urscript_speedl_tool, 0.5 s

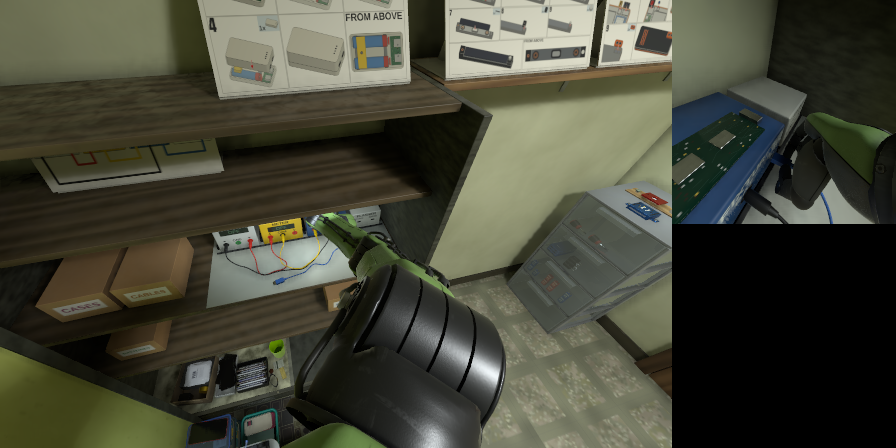R 20 712 678, -10 95 30, 93 -2 37, 1, tips 16 35 106, 19 58 108, 7 44 63, -10 43 56. Base. Head -63 45. Camera 1689, 0 71 71, 100 0 0

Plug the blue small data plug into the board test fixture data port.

speedl(in_tool([0.005, 0.001, 0.002, 0.01, 0.00, 0.00]), a=5)
rq_move(255)
set_thumb([0.003, -0.001, 0.001])
set_index([0.000, 0.000, 0.000])
set_middle([0.000, 0.002, -0.001])
set_ring([0.000, 0.002, 0.000])
set_base([0.000, 0.000, 0.000])
set_head([0.00, 0.00])
